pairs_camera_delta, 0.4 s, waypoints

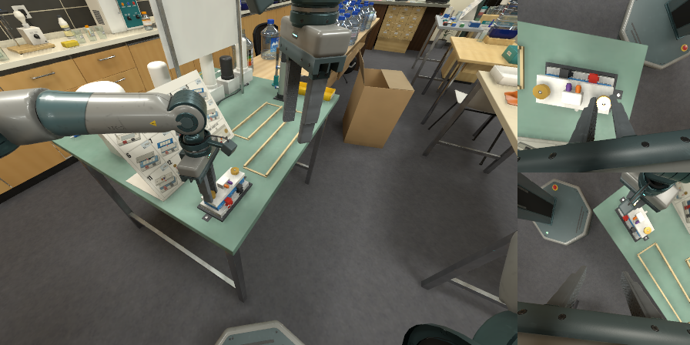R 75 -94 395, 0 70 71, -27 -68 68, 68. L -141 62 579, 0 70 71, -21 70 -69, 25. Base. Camera 1333, 0 -70 -71

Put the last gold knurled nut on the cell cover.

R: position x=-1 y=+0 z=+0 | L: position x=+0 y=+1 z=+1 rotation rx=-0.1 ry=+30.9 rz=+31.3 grip=-9 | base forward=+0 left=+0 turn_left=+0.0
